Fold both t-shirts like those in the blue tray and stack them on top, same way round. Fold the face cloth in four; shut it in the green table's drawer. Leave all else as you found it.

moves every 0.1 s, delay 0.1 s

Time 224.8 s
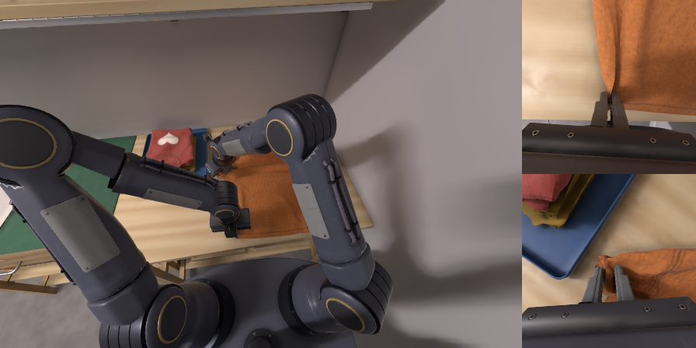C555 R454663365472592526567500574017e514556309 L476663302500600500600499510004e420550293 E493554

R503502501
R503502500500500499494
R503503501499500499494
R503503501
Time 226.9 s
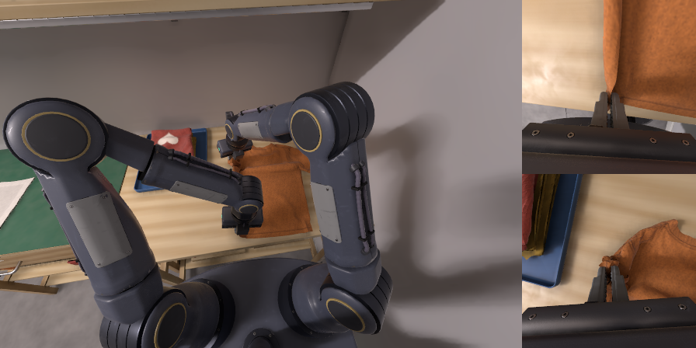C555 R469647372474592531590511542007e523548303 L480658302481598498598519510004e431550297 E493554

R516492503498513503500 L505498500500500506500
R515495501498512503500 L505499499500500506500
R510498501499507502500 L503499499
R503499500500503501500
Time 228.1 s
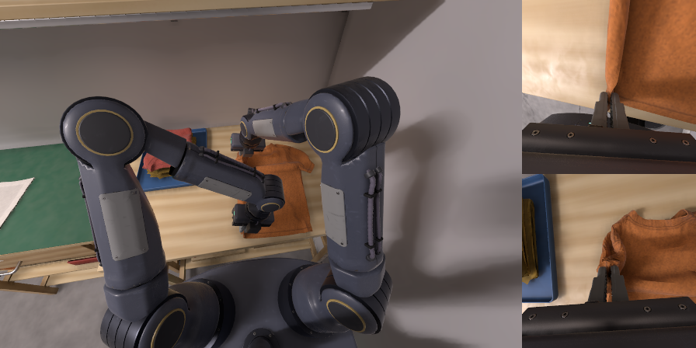C555 R481645374475590536597521513006e526544299 L483657303466594497593534509004e443553302 E493554

R516507500500512505500 L504501500500500507500
R516508499500512505500 L505501500499500506500
R516508499501512505500 L504501500499500506500
R516509500502512506500 L504502499500500506500
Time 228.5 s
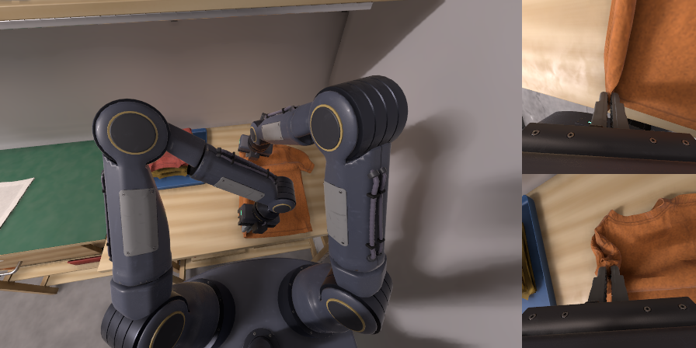C555 R487648374475588540596529496006e528544299 L485658303457590496590543509004e449556305 E493554

R516510499502511506500 L504503499500500506500
R515512499502510506500 L503503499500500506500
R513512499502509505500 L502503499499500505500
R511512499502507505500 L502503499499500504500
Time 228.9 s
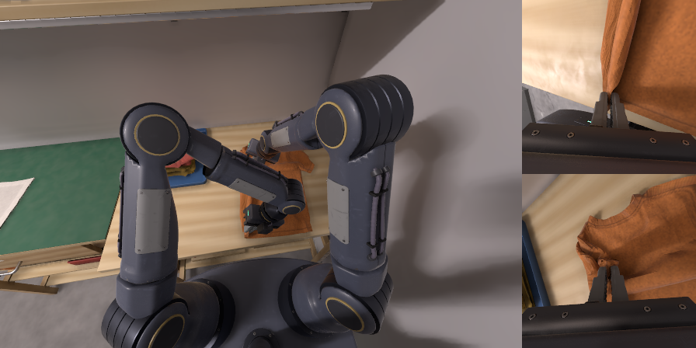C555 R493653374475585546591537482006e530544300 L487659303450586495586551508004e456558307 E493554

R510510499502506504500 L502503499500500504500
R508507499501505503500
R505505499501504502500 L500501499500500502500
hold
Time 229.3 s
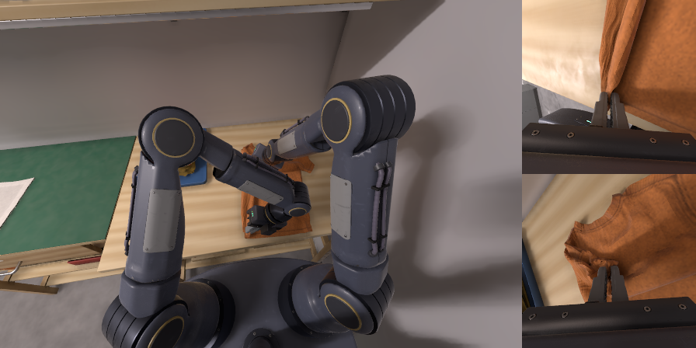C555 R497657374474582551587543475006e533545303 L487660303445583495583555508004e460560308 E493554

R501501499
hold
hold
R502499501499498499500
R504498503498497498500
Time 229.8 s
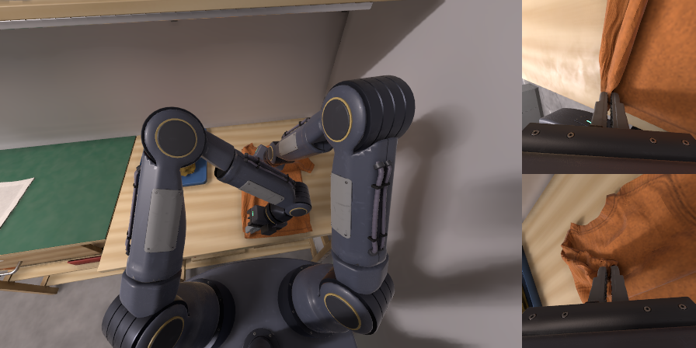C555 R498658374474582551586544473006e533546304 L487660303444583495582556508004e460561308 E493554

R506498505498496498500
R506498504497496498500
R507498505497497498500
R506498504498497498496 L500499499500500500503
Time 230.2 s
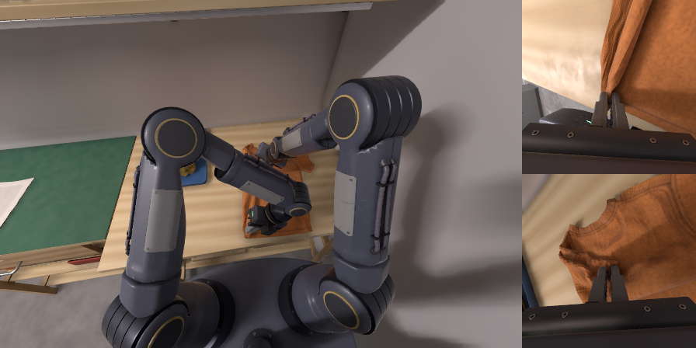C555 R501658376474584547588541476006e537546305 L487660303444583495583556508004e460561308 E493554

R505499502498498498500 L501499499500500498500
R503499500499500498509 L502499499500500496511
R502498498499501497500 L501499499501500494500
R502498498499501496520 L501498499501500493520
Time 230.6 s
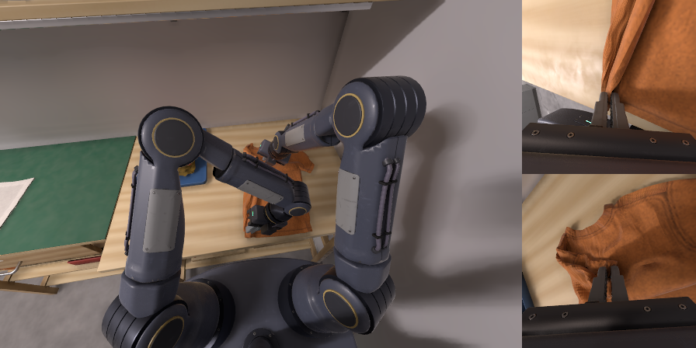C555 R503657377475586544590537477005e538546305 L488660303447584495584554508005e459560307 E493554

R503498498498502495500 L502497500501499492500
R503498498498502496526 L503498500501500491509
R502498497498502496500 L503498500501500491500
R503498497499502496505 L503498499501500492506
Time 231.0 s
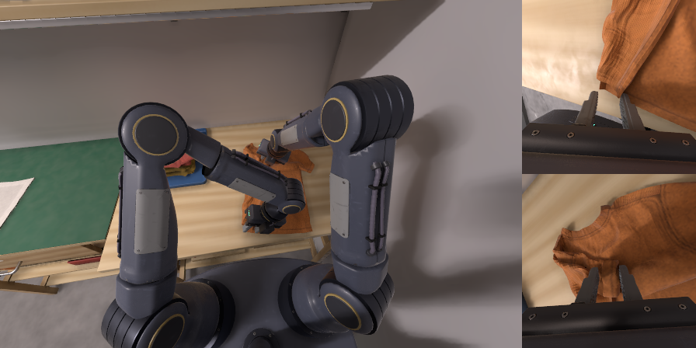C555 R504657377481589542591532475035e533546303 L489659303456590496589544509034e454558306 E493554

R502498498499501496500 L502497499501500493500
R502498499499501497500 L502498499500500495500
L501499500500500497500
R501499499
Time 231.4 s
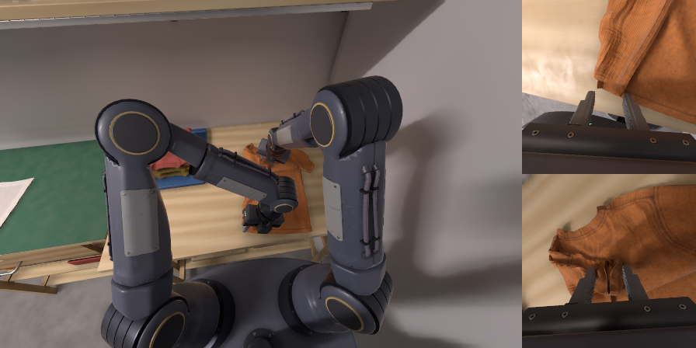C555 R505656376486590541592527473040e528545301 L490659303465593497593536509040e449555305 E493554

hold
hold
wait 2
R500499499500500499500 L499499499500500497503
R501499498499501498505 L498498500501500494507e483497498
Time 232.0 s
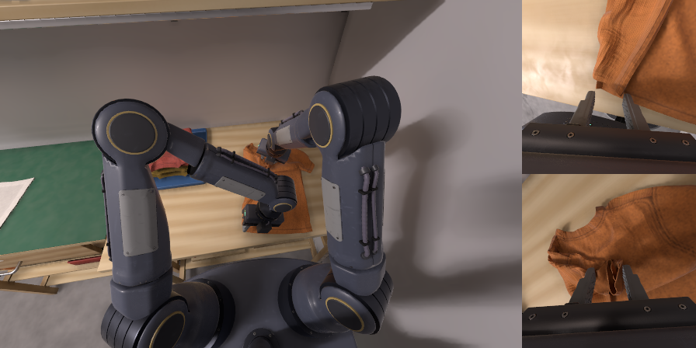C555 R505656376487590541592526472040e528545301 L490659303466594497594534509040e448555304 E493554

R501499498498502496500 L497496502502500489500
R502500498498502495509 L496496504502500485507
R502500497498502494500 L495496504502500483500
R503499497498502494503 L496497504502500482504
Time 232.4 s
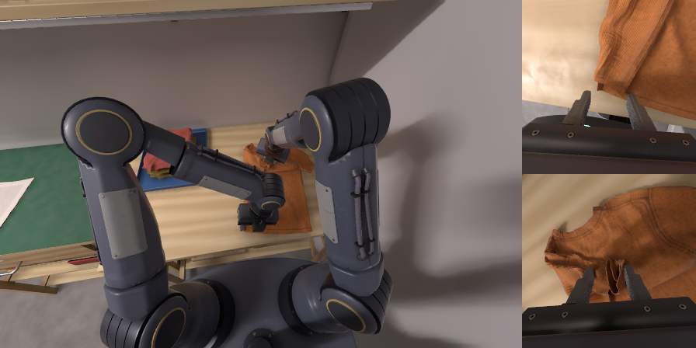C555 R506656376492592539593521470049e524546300 L489658304479598498597521510053e439553302 E493554

R502499498498502494500 L496498505502500482500
R503500498498503494503 L496499506501500482500
R503499498498503494500 L496500507501500483500
R503499498497502494504 L496501508502500483503e465506489
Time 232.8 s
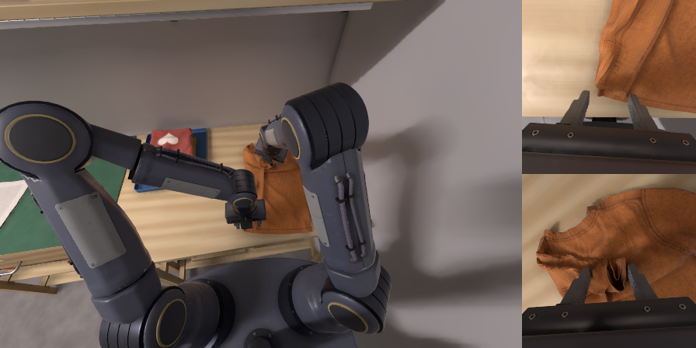C555 R507656375501593536593512466055e517547299 L487657307505600501599495510057e423551295 E493554

R503499497497502494500 L498502508502500483500
R503499497498502494500 L500503507502500483500
R502499498499502496500 L502503504501500486500
R502499499499501497500 L503503502501500491500
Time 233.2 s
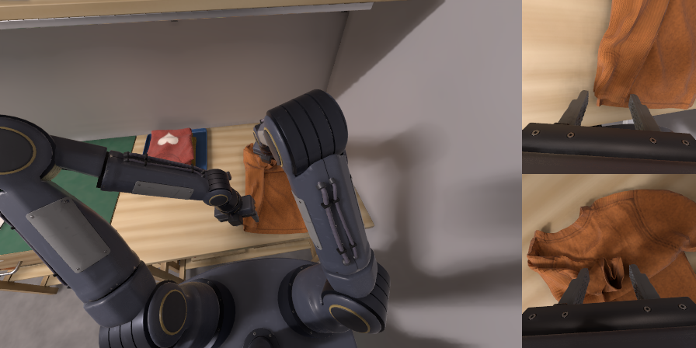C555 R508656374509594533593504463059e512549297 L486658310526597503596474509060e410554291 E493554

L503502500501500495500
R501499499
hold
hold
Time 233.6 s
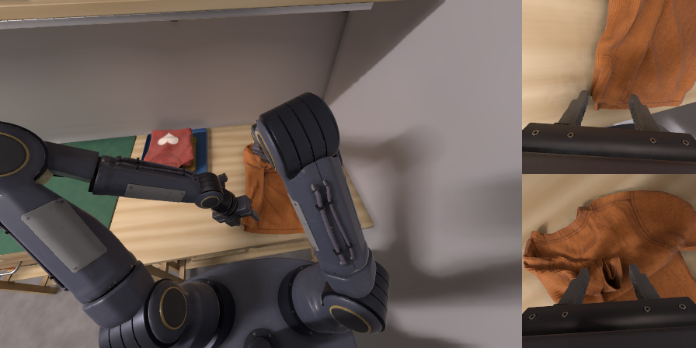C555 R508656374513594532593500462059e510549297 L487659311537593504592462509060e407556291 E493554

hold
hold
L501500500
L501501500
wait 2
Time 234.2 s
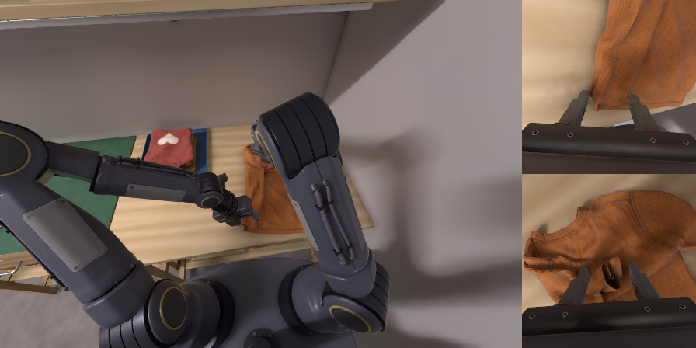C555 R508656374513594532593500462059e510549297 L487659311537593504592463509060e407556291 E493554

L501499499
hold
R501500499
R503500498 L501498499
R506501498 L501496499499500501500
R509501498 L500493498499500502500
R512502497 L500492498500500503500
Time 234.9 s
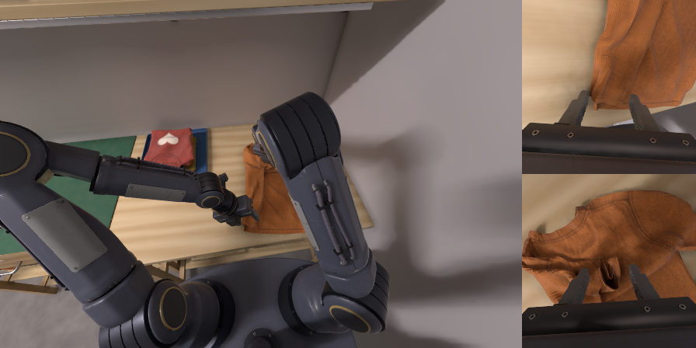C555 R509656374513594532593500462059e511549297 L487659311537593504592463509060e407556291 E493554

R513502495 L501491498500500503500
R515502495 L502491498500500503500
R516502495 L501491497500500503500
R516502494 L501492497500500503500
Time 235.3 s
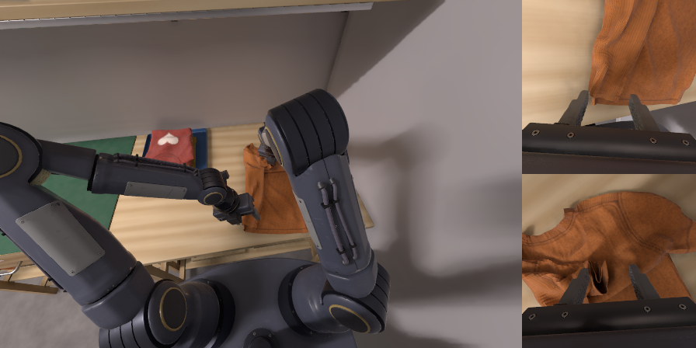C555 R514658373513594532593500462059e513548297 L487655310533594503594467509060e408553289 E493554

R515501494 L502493497500500504500
R515501493 L502494498500500504496
R515500492 L502494498501500504500
R515499493500501500500 L502494498501500503494
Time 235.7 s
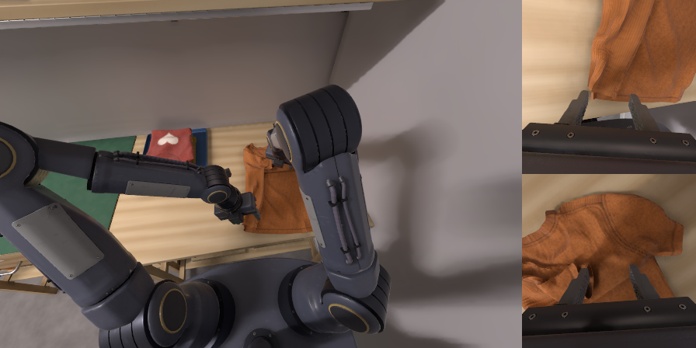C555 R521658371513594532593500462059e517547298 L488653310528596503595472509060e410551288 E493554

R515499495 L502494497501500504500
R514498498500501500496 L503495497501500504500
R514496499500502500500 L503495497501499504500
R513494499500502500493 L504495497501499503496
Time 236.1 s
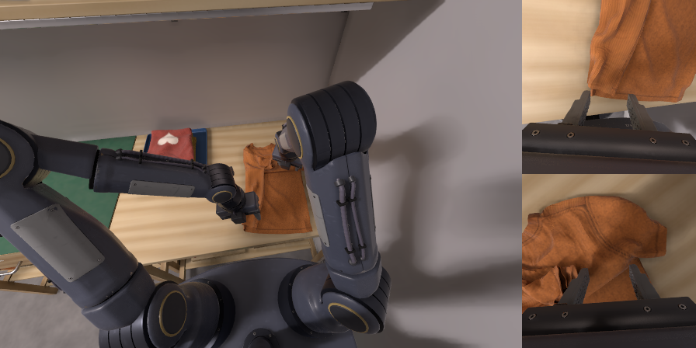C555 R526658369513594532592500461059e520545297 L489650309523597505597477509054e413549287 E493554

R512491499500502500500 L504495497500500503500
R512488500500502500490 L504496497500500504500
R512487501500502500500 L504497497501500504500
R511486500500502500497 L504497497501500503496
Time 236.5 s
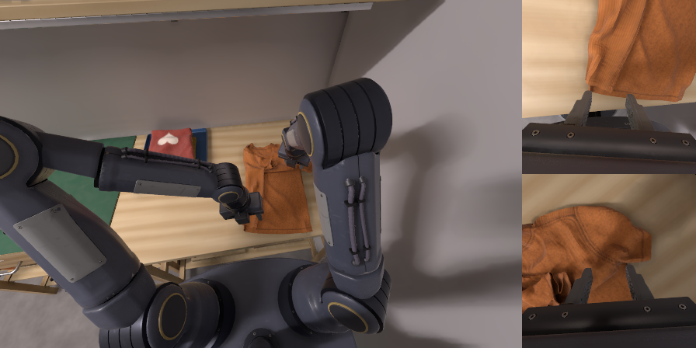C555 R532655369514594531591500459049e523543296 L490649308518598505598481509050e416548287 E493554

R509487499500502500500e502496494 L503498497501500503500
R506489500500502500500 L503499498
R504491500 L502499498500500502500
R503494500 L501499499500500501500
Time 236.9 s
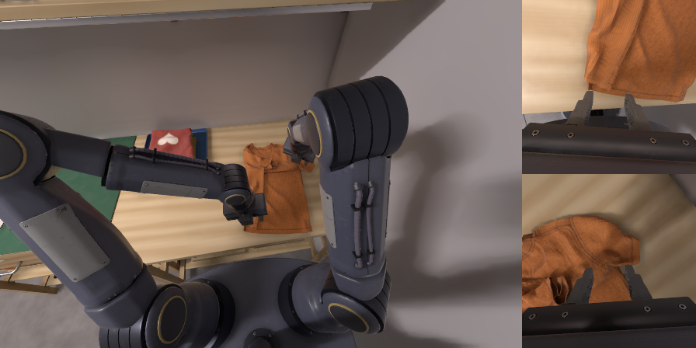C555 R535650369514594531590500456046e525542294 L491648307514599507598485509046e419547288 E493554

L501499499
hold
hold
R502500499 L504500499500500500497
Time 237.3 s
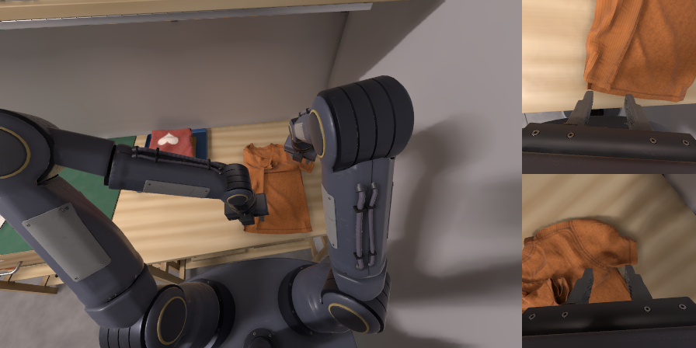C555 R536649369515594531590500456046e526541293 L492648307513599507599486509046e420547288 E493554

R503500499499501500496 L509500499500500501500e506505510
R505500499498501501500 L515500500499500501500e511506514
R505500500497501501494 L520500500499500501500e517506516
R506500500497501502500 L524500500499500502500
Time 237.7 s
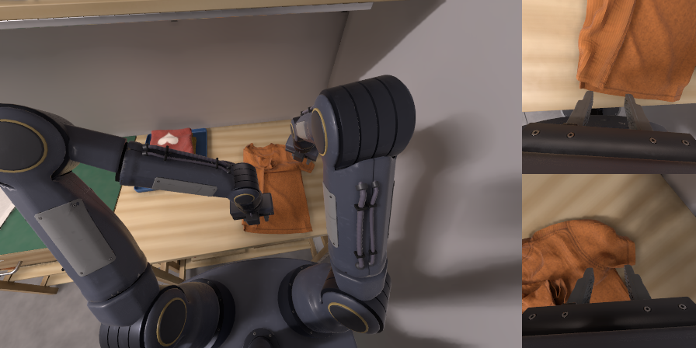C555 R537649369514595529589500455040e527541294 L496648307512599506599487510043e423548292 E493554

R507500499497501502500 L527500500499500502491
R507500499497501502500 L528501500498500502500
R506501500496501502495 L527502500498500502496
R506502501496501502500 L526502501499500502500
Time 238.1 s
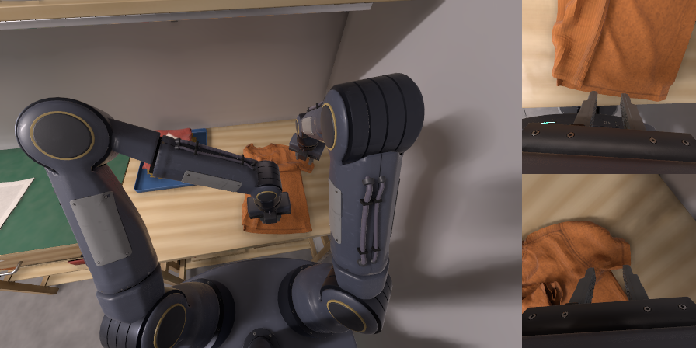C555 R540649369512596524589500454035e530541296 L507649308509600503599491510029e432551298 E493554

R506503500496501502500 L526502501499500502496
R505502500497501502500 L526502501499500502500e525511513
R505502499497501502496 L526502501498500502500
R505503500496501502500 L525504501498500502500
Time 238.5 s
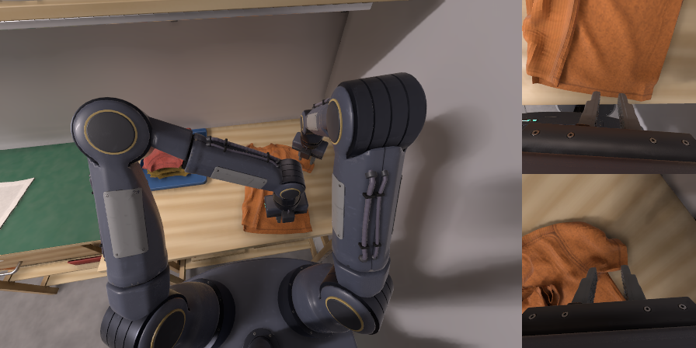C555 R542651370510598519588500452031e533543299 L518650308506600501599494510026e443554303 E493554

R504503500496501502500 L524507501498500502500
R504505500497501502500 L524511501499500502500
R504505500498501502500 L523513502499500502500
R503507501498500501500 L520513502499500502500
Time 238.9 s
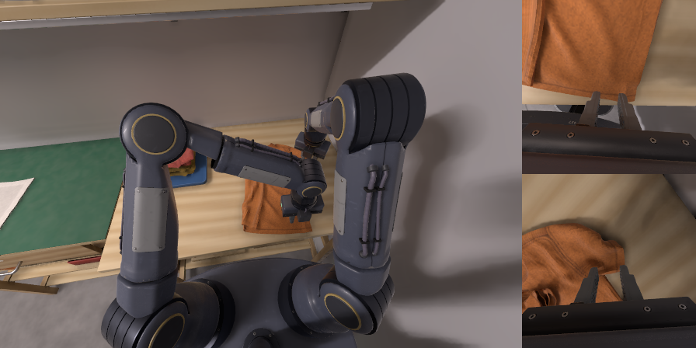C555 R544653370507599514587500451031e535544302 L528653309502600498599498510026e455559308 E493554

R502507501498500501500 L517512501499500501500
R501506500 L512510500
R501504499499500500500 L509507500500500500500
R499502499 L504503500
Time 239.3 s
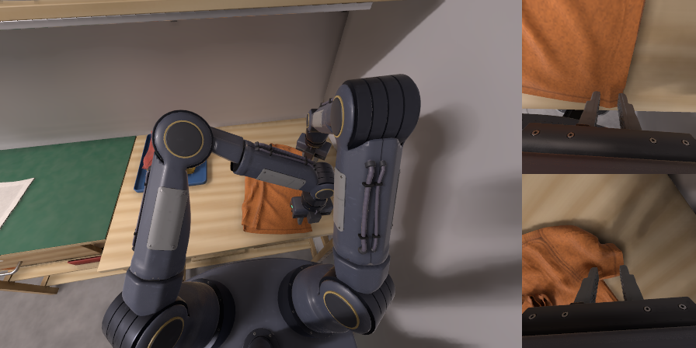C555 R545656371506599511587500451031e536546305 L534658310501600497599500510026e463564310 E493554

hold
L499500499500500500500
R500499499
hold
R500501499 L499500499
R500504500 L499502499e499505504
